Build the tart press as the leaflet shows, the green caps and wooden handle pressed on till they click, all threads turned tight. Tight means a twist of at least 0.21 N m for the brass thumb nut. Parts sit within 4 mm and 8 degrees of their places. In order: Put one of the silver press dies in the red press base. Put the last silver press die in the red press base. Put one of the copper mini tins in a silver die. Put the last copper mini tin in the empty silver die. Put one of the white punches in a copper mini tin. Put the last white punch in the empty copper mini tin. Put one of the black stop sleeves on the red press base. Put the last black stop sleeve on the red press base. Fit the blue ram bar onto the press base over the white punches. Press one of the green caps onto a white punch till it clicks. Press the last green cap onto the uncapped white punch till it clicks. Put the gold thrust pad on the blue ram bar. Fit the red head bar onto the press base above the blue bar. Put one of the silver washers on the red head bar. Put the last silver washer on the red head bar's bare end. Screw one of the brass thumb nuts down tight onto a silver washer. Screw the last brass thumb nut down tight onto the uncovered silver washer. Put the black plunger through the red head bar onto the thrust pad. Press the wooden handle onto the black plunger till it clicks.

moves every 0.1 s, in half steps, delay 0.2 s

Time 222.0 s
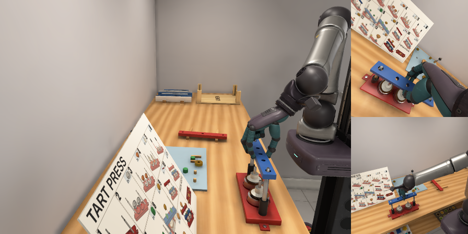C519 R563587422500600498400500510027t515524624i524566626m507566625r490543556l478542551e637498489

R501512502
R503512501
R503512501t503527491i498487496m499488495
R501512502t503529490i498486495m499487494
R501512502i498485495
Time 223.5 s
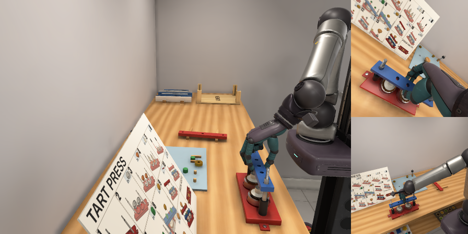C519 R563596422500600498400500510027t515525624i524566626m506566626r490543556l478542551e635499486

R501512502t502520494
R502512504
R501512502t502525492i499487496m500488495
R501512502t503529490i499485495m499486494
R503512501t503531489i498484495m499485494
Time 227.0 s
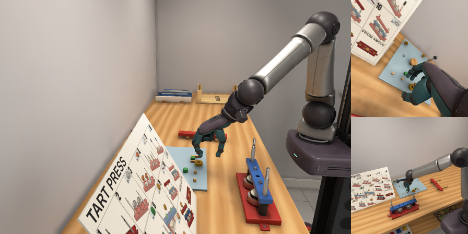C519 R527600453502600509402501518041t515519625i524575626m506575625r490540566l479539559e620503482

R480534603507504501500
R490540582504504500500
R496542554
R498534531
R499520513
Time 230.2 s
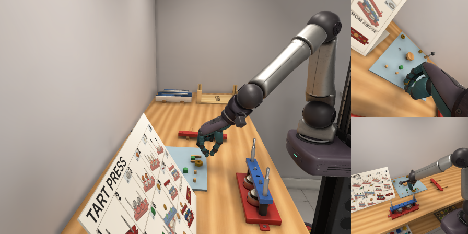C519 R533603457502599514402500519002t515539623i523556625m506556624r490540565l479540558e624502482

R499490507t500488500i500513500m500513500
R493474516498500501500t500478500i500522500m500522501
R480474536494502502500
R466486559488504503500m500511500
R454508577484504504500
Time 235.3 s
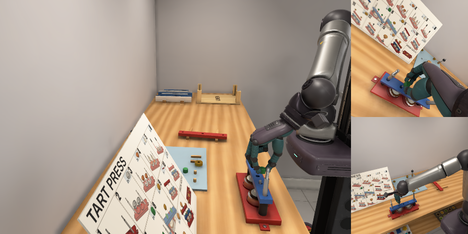C519 R563592412500600500400500510010t515534624i524560626m506559625r490542557l478541552e634501479

hold
R500502504
R500506504
R500512504
R501514502
R501514502
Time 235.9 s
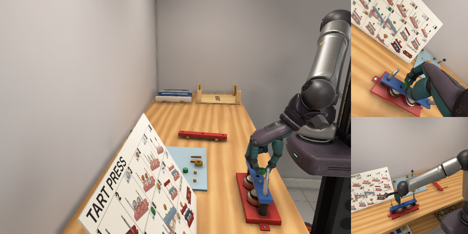C519 R563593412500600500400500510010t515534624i524560626m506559625r490542557l478541552e634501479

R501514502
R502514504
R503514501
R503512501
R503512501
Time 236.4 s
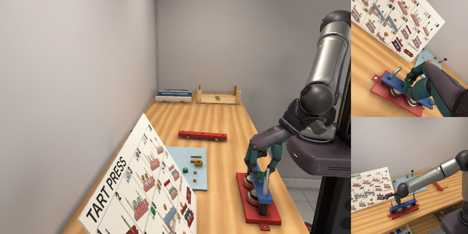C519 R563596413500600500400500510010t515534624i524560626m506559625r490542557l478541552e633501478

R501514502t501508498r499501499l500501499
R501514502
R501514502
R503510501
hold
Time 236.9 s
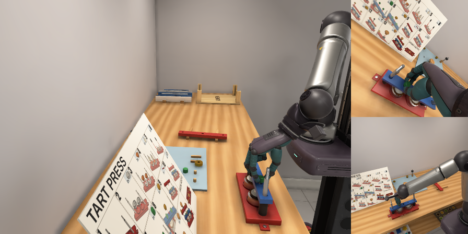C519 R563600413500600500400500510011t515534624i524559626m506559625r490543556l478542551e633502476

hold
hold
R501498502t501506498i499495498m500498499
R501496502t500502500i500498500m500499500
R501492502t500499500i500501500m500501500
R501488502t500497500i500503500m500503500
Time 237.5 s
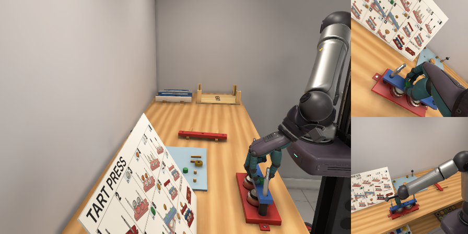C519 R563600412500600500400500510011t515534624i524559625m506559625r489543556l478542551e632502476

R501486502t500496500i500505500m500505500
R501484502m500504500
R501482502i500503500r500499502l500499501
R501480502r500498506l501497503
R501484502r500499504l501498506
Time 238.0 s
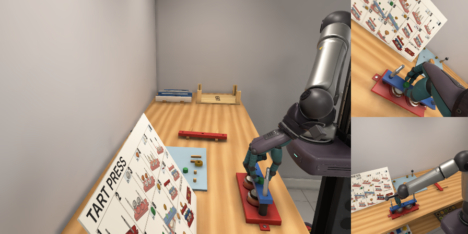C519 R563598413500600500400500510020t515529625i524565626m506564626r489543556l478542551e633501477

Rr500499506l501499504
Ri500499500r500499505l500500502
Rr500498503l500500502
Rr500500502
Rr500500501
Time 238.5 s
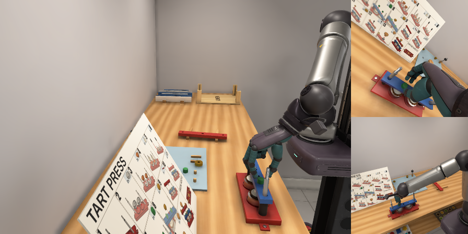C519 R563596412500600500400500510021t515529625i524565626m506565626r490541564l478540556e633501478

Rt500506500i500494500m500494500l501499502
R501500502r500500501
R501502502t500506500i500493500m500494500
Rt500505500i500493500m500494500
R502504504t500505500i500493500m500494500
Rt500505499i499494499m500494499
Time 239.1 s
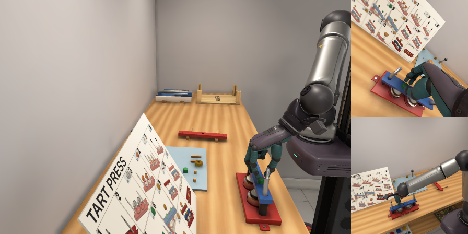C519 R563596412500600500400500510008t515535625i524558626m506558626r490540566l479539559e633501477

R503508501t500505499m500495499
R503516501i499497499m500498499r500500499
R503522501t501507498i499496499m500498499r500500497l500501499
R503530503t501506498l501500497
R503534503t501505498r500500497l501500497
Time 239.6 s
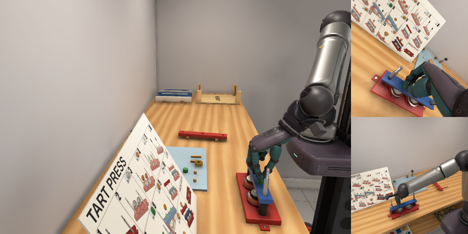C519 R563597413500600500400500510000t515541624i523551625m506551625r490540566l479539559e633501477

R505534502t501506498i500497499m500498499r500500497l501500498
Rl500501498
Rr500501498
R505526502r500501498
R505514502
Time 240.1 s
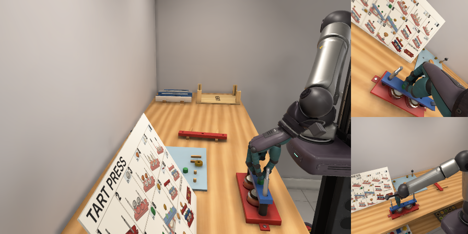C519 R562598412498600499401498510000t515540624i523548625m506550624r490540562l479539556e633501476

R505504502
R505492502501498497500
R505488502i499498499
Rt501507498r500501499l500501499
Rt501508498i499496499m500497499r500501498
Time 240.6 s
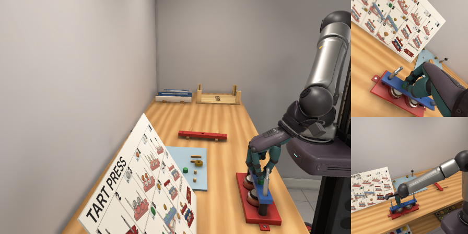C519 R562597413499600500400499510000t515541624i524549625m506550624r490541560l479540555e633502477

R501494502t501509497l500501498
Rt501510496i498495498m499496498r500501498
Rt501511496m499495498r500501498l500501498
R500496504t501510497l500500499
R491482510500496500500t501501499i500503500m500504500r500499501l501499501
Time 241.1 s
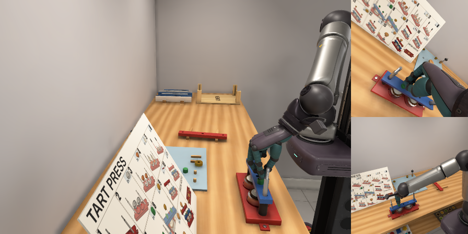C519 R563596412500600500400500509000t515543624i524549625m506551625r490542558l478541553e633501478

R480468521500490500500t501484501i502518501m501518501r500498504l501497503
R456474542500480500500t500473501i502527501m501527501r500498507l500499504
R432492562500470500500t500474501i500524500m500523501r500499506l500499506
R410512580500460500500i499514499m500513500r500500504
R400524588500454500500r500500502
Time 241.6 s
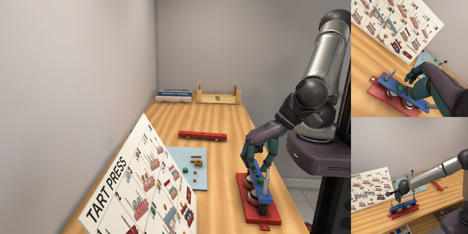C519 R558593416500600500400500502032t515524625i525571627m507571626r490540562l478540555e633500483

R395528592498452501500r500500502
R394530595498452501500
R393530593499452503500
R393530593499454503500e412520553
R395530592501454502500e404526567
